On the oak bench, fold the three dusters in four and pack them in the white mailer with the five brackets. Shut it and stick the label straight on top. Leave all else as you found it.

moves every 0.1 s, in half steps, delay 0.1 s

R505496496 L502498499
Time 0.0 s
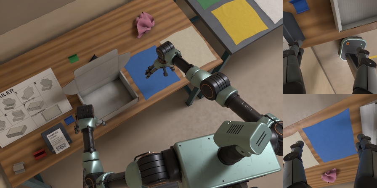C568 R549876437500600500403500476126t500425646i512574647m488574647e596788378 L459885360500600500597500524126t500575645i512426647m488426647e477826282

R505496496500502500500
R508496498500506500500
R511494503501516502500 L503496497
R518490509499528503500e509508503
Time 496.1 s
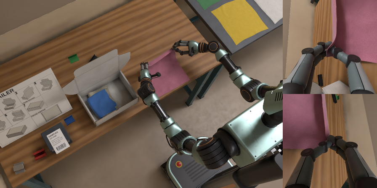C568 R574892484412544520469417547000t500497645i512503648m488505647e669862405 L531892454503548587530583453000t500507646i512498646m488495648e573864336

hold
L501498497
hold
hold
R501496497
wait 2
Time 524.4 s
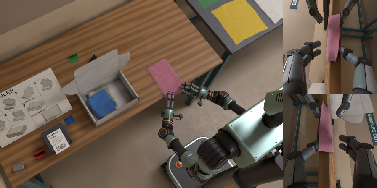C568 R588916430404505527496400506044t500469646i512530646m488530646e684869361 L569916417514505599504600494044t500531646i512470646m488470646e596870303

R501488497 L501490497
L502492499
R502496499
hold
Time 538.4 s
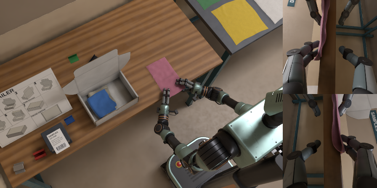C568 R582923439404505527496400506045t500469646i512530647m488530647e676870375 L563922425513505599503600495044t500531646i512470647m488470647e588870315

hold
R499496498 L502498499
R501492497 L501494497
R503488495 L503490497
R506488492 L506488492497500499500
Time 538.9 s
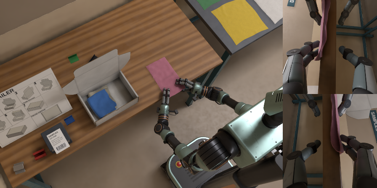C568 R582922439404505527496400506044t500469646i512530647m488528647e676870375 L563922425513505599503600495043t500531646i512470647m488471647e588870314

R511488484500502500500m500499500 L512490486
R515492476m500503500 L514492479m500501500
R518494471m500504500 L515492476m500497500
R518494473 L516492478m500495501
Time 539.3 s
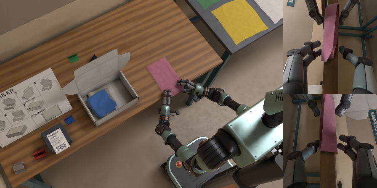C568 R584920436404506528496400506043t500469646i512530647m488526646e679870370 L565920423513506599504600493041t500531646i512470647m488475646e591870310

R517494475 L515494480
R514494479m500501500 L513494483
R510494486 L508496487
R506494492 L506496492
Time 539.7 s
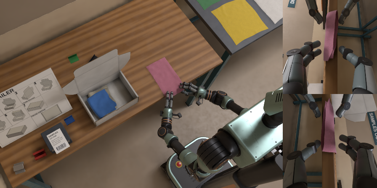C568 R587920431404506528496400506044t500469646i512530647m488529646e682870364 L568919419513506599504600493044t500531646i512470647m488471647e594870306

hold
R501498497
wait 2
R502498499 L502496499
R503496501 L501494497503502501500
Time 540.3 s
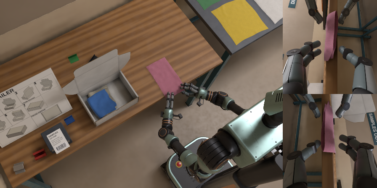C568 R587919431404506528496400506044t500469646i512530647m488529646e683869363 L568919418513506599504600493044t500531646i512470647m488471647e595870305

R505494503500498500500 L501492497
R505492503 L501490497
R504490501 L503488497
R506486498 L503486497
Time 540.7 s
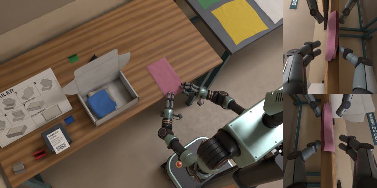C568 R588918431404506527496400506044t500469646i512530647m488529646e683869363 L568918418514505599504600494044t500531646i512470647m488471647e595870304

R505484496 L501484497
R503484495 L501486497
R501484497 L501486497
R501488497 L501488497
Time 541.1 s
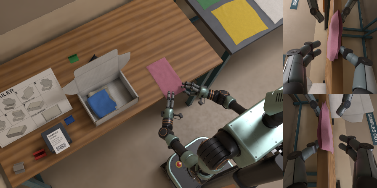C568 R589916431404506527496400506044t500469646i512530647m488529646e684869361 L568915417514505599504600494044t500531646i512470647m488471647e596870303

R501490497 L502490499
R499494498 L502494499
R500496500
hold
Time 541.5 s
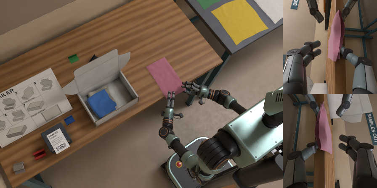C568 R589914431404506527496400506044t500469646i512530647m488529646e685869360 L569914417514505599504600494044t500531646i512470647m488471647e597869302

hold
Rt500505500i500495500m500496500 Lt500495500i500506500m500506500
hold
R503500497t500505500i500495500m500496500 L501500497t500495500i500506500m500506500
R503500497503500501500t500505500i500495500m500496500 Lt500495500i500506500m500506500
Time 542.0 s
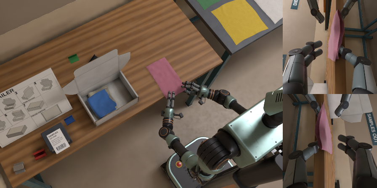C568 R589914431404506527496400506036t500473646i512526647m488526646e685869360 L569914417514505599504600494034t500526646i512475647m488476647e597869302

Rt500505500i500495500m500496500 L501500497t500495500i500506500m500506500
Rt500505500i500495500m500496500 L502500499t500495500i500506500m500506500
R501500497t500505500i500495500m500496500 L500502500t500495500i500506500m500506500
Rt500505500i500495500m500496500 Lt500495500i500506500m500506500
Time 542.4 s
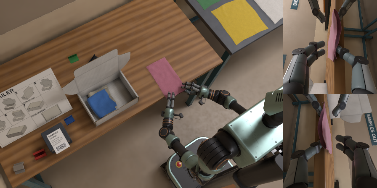C568 R589914431404505527496400505026t500479646i512521647m488522646e685869360 L569914417514505599504600494023t500521646i512481647m488482647e597869302

R501500497t500505500i500495500m500496500 L501500497t500495500i500506500m500506500
R502500499t500505500i500495500m500496500 Lt500495500i500506500m500506500
R502500499t500505500i500495500m500496500 L501500497t500495500i500506500m500506500
R501500497t500505500i500495500m500496500 L501500497t500495500i500506500m500506500
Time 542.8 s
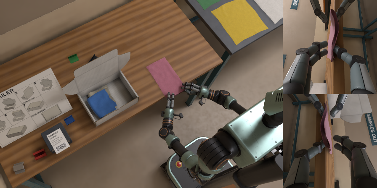C568 R589914430404505527496400505014t500485646i512515647m488517646e685869360 L569915417514505599504600494008t500515646i512489647m488489647e597870302

R501500497t500505500i500495500m500496500 Lt500495500i500506500m500506500
R501500497t500505500i500495500m500496500 L501500497t500495500i500506499m500506499
Rt500505500i500495500m500496500 Lt500495500i500506499m500507499
R502500499t500505500i500495500m500496500 L502500499t500494499i500506499
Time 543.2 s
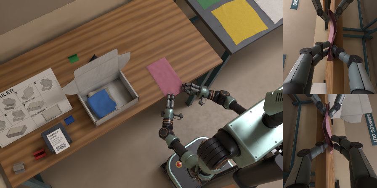C568 R589915430404505527496400505004t500490646i512510647m488513646e685869360 L569915417514505599504600494000t500511646i512494647m488493648e597870302

Rt500505500i500495500m500496500 L502500499t500495498i500504499m500505498
R501500497t500506500i500494500m500496500 Lt500486493i500511495m500513494
Rt500506499i500493499m500495500 L501500497t500478489i500516492m500519491
Rt500504499i500493499m500495500 Lt500476487i500518491m500521490
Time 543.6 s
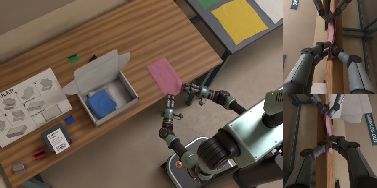C568 R589915430404505527496400505000t500494647i512507648m488510647e685869361 L569915417514505599504600495000t500510646i512496647m488494648e597870302

Rt500503498i500496498m500494499 Lm500521489
Rm500493499 Li500517491
Rm500493499
Rm500493499
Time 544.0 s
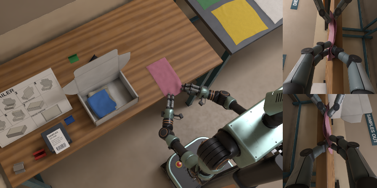C568 R589915430404505527496400505000t500492647i512506648m488507648e685869361 L569915417514505599503600495000t500510646i512496647m488494648e597870302

Rt500510496i500492497m500494497
Rt500519491i500486494m500488494
R500498500t500526485i500480490m500482490 L502498499499500498500
R500494500498500501500 L502496499
R500490500497500499500t500524486 L502492499497500499500
R502488499497498499500 L504488499
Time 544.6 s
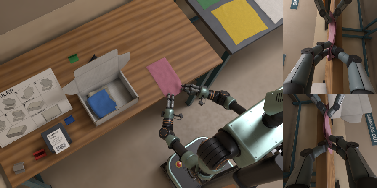C568 R589915430404505527497400506000t500494647i512505647m488505647e685869360 L569915417514505599504600494000t500510646i512496647m488494648e597870302

R504484499497496499500 L504482499497502499500
R506480498497496499500m500483491 L505480496497504497500
R505478496497498499500 L505478496
R505480496497498499500 L505480496499502498500
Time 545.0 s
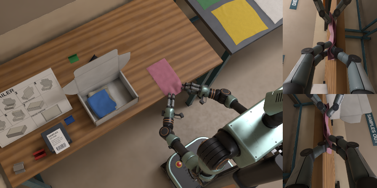C568 R589911430403507525495400508000t500494647i512505647m488505647e687869359 L570912417516507598506599492000t500508645i512497646m488496647e598869300

R505482496 L503482497
R505488496500498500500 L501488497500502500500
hold
hold
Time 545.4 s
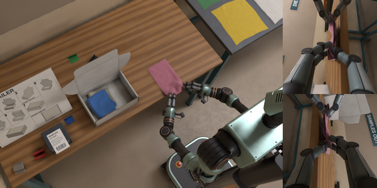C568 R590909430403508524494401509000t500494647i512505647m488505647e688869358 L570909416517508598506599491000t500508645i512497646m488496647e599869299

hold
R500492500 L502492499
R502484499 L502484499499502498500
R502470499497498499500 L502470499497502499500
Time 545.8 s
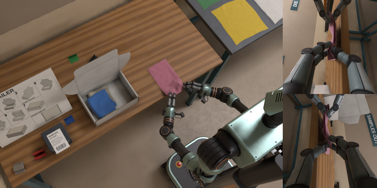C568 R590908430403507523494401509000t500494647i512505647m488505647e688869358 L570908416517508598506599491000t500508645i512497646m488496647e599869299

R504458499496496499500 L502458499497502499500
R504446501496496499500 L504446499497504499500
R504440501497496499500 L504440501497506497500
R503438501497496497500 L503438501497506497500
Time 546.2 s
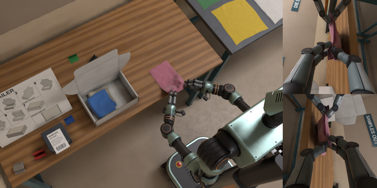C568 R591899430403509521493401511000t500494647i512505647m488505647e689868355 L571899417520510598507599489000t500508645i512497646m488496647e601868297

R503438501495494497500 L502438499497504497500
R503436501496494499500 L502436499497504497500
R504436501496496499500 L503436501499506496500
R504434501497496499500 L504434501499506498500
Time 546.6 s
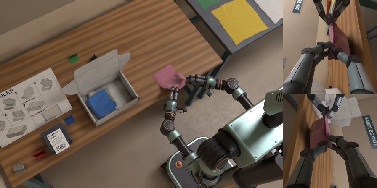C568 R591884430402512517491401514000t500494647i512505647m488505647e691868354 L571885417524512596509598486000t500508645i512497646m488496647e602868295

R502430499498496501500 L502428499499504498500
R502424499498496501500 L504424499499504498500
R504420499498494501500 L504422499499504498500
R506422498498494501500 L504422499499506498500
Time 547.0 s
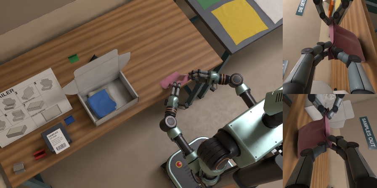C568 R592871430402512514490402516000t500494647i512505647m488505647e691868354 L572872417526512596510598484000t500508645i512497646m488496647e602868296

R506428498498496501500 L503426497499506498500
R505440496498496501500 L503438497499504498500
R504450494498496501500 L504450494499504498500
R510472486500496500500 L510472486502504499500
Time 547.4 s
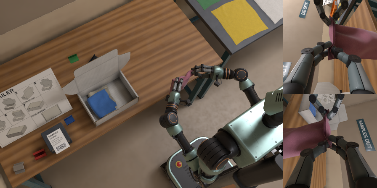C568 R592857430401513510489402517000t500494647i512505647m488505647e691869358 L572857417530513595511598483000t500508645i512497646m488496647e599869298

R516490478501496502500 L515492476503504501500
R525508462503496503500 L525508462504504501500
R533520453504496505500 L531520452505504503500
R530536456503498503500 L527534455
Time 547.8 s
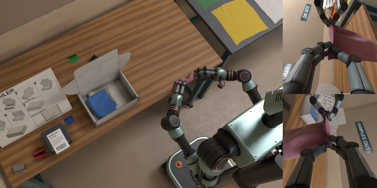C568 R597857423401511508490402515000t500494647i512505647m488505647e697867353 L577858410532511594510598485000t500508645i512497646m488496647e602867291

R521550468 L523548467
R510556484497500499500 L511556484497500497500
R503560497494500496500 L504562494494498496500
R499558504491502492500 L497558503490498495500
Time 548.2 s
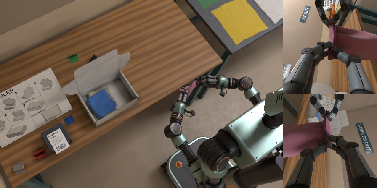C568 R600867419401511508490402516000t500494646i512505647m488505647e700864348 L580867405532512594511598484000t500508645i512497646m488496647e605865285

R493550511491504490500 L493550511487496494500
R484542522489506491500 L485540524487496494500
R476532535489506491500 L476532535487494494500
R469524546491506490500 L469524546488494496500
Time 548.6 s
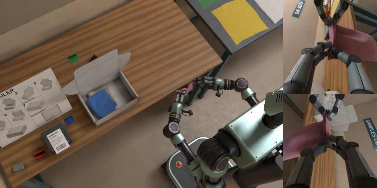C568 R597878422402517510485404523000t500494646i512505647m488505647e698865349 L577877409530518594515596477000t500508645i512497646m488496647e605866288

R466522551490506489500 L466522551488492496500
R468518550491506490500 L468518550488494496500
R469516548493506492500 L469516546489494497500
R469514546494508494500 L469516546491494497500
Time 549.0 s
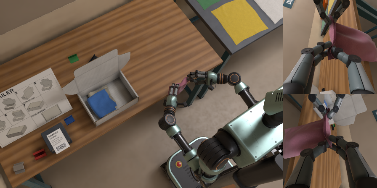C568 R590882433404525512480407531000t500494646i512505647m488505647e690868358 L570882420527525593520593469000t500508645i512497646m488496647e601869298

R469512546496506493500 L469514546491494497500
R469514546496506493500 L467514547491494497500
R469516546493506492500 L469514546491494499500
R471516545493504492500 L471516545491496497500
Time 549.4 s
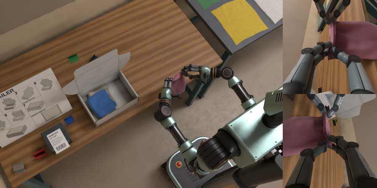C568 R584886443406530515477409535000t500494646i512505647m488505647e683870367 L563886430524531592523590464000t500508645i512497646m488496647e595870309

R471516545494502494500 L471518545492496496500
R470520544494502494500 L470520544492496496500
R470520544494504494500 L470520544491498497500
R470520544494504494500 L470520544491498497500
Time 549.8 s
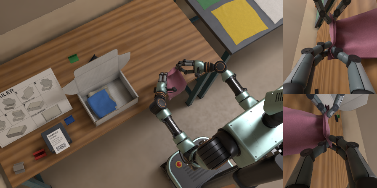C568 R577891453408535515473412540000t500494646i512505647m488505647e676870377 L557891440523535591527587460000t500508645i512497646m488496647e589870319

R470522544492502494500 L470520544492498496500
R473520540494502494500 L473520540492498496500
R480516534494502494500 L477518533493498498500
R487510523 L484512522495498497500
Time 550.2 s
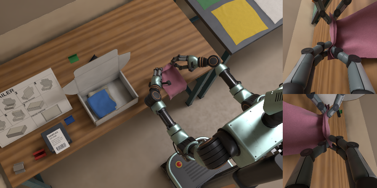C568 R571895462409540515471416545000t500494646i512505647m488505647e670868387 L551895449523540589530584455000t500508645i512497646m488496647e581868329

R492506513 L491506511496498499500
R497502505499502498500 L497500505
R500498500 L500498500
hold
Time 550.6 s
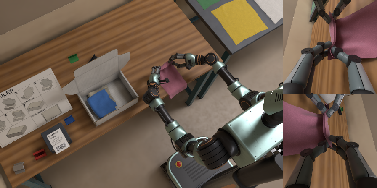C568 R569897465410541515470417547000t500494646i512505647m488505647e667866391 L549897452522542588530583453000t500508645i512497646m488496647e579866333

hold
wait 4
R501496497
hold
hold
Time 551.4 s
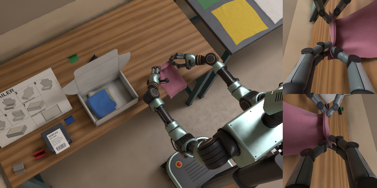C568 R569897465410542515469417547000t500494646i512505647m488505647e667866391 L549897452522542588530583453000t500508645i512497646m488496647e579866333

hold
R500498500 L500498500
R499500503 L497498503
R494500508 L494500508
R494502513 L492502513
R492502513 L492502513
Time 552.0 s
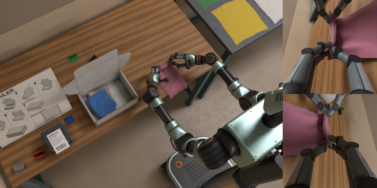C568 R569897466410542515470417547000t500494646i512505647m488505647e667866392 L549897453522542588530583453000t500508645i512497646m488496647e578866334

R492502513 L492500513502500499500
R494500508 L494500508
R497500505 L496498506
hold
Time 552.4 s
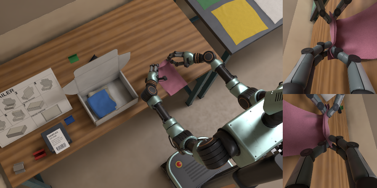C568 R567898469410542515469417547000t500494646i512505647m488505647e665865395 L547898456523541588531583453000t500508645i512497646m488496647e576864337

hold
R501498497500498500500
hold
hold
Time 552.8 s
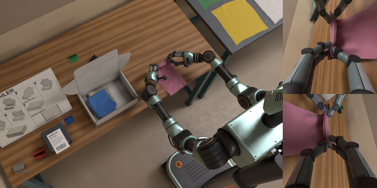C568 R567898469410542515469417547000t500494646i512505647m488505647e665865396 L546898456522541588531583454000t500508645i512497646m488496647e575864337

hold
R504498494 L504498494
R509496489503500501500 L509496489
R515494480 L515494480501498502500
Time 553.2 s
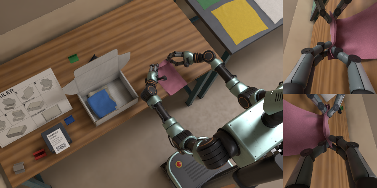C568 R567898469410542514469417547000t500494646i512505647m488505647e665865396 L547898455522541588531583453000t500508645i512497646m488496647e575864337

R521492474503502503500 L520492472503498503500
R525496467503502503500 L525494467503500503500
R527496462505500503500 L528496463505500503500
R529500461505500503500 L527500462505500503500
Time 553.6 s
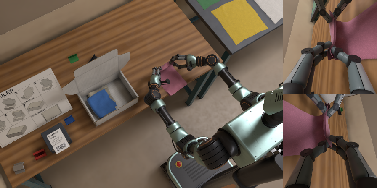C568 R572897462410540516471415544000t500494646i512505647m488505647e670868387 L552897449521540589529585455000t500508645i512497646m488496647e582867329

R529504461 L529506461
R528508463503500503500 L528508463503500501500
R528512463 L527512462503500503500
R528514463503500501500 L527512462
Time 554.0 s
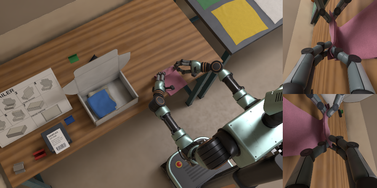C568 R577899455409538517472414542000t500494646i512505647m488505647e674869380 L557899442520538590528586457000t500508645i512497646m488496647e587869323

R525514462503500503500 L527514462503502501500
R525514462503500503500 L526514464504502501500
R524516465503500503500 L524516465505500503500
R521516468 L523516467
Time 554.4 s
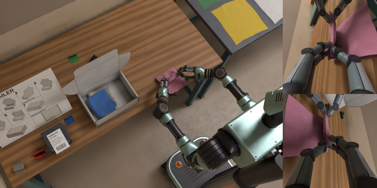C568 R583902447408536518474412541000t500494646i512505647m488505647e680870371 L563903433520536591527587459000t500508645i512497646m488496647e594870314

R520514472503498501500 L520514472503500501500
R515510480 L515508480
R508506487503500501500 L508506487
R504502492 L504502494501500502500
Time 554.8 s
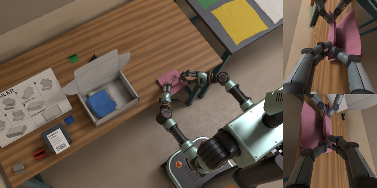C568 R586905443408535518474412539000t500494646i512505647m488505647e683870367 L565905429520535591526588460000t500508645i512497646m488496647e597870311

hold
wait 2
R502500499 L501500497
R503502497 L503502495502500499500
R506504494 L506504492
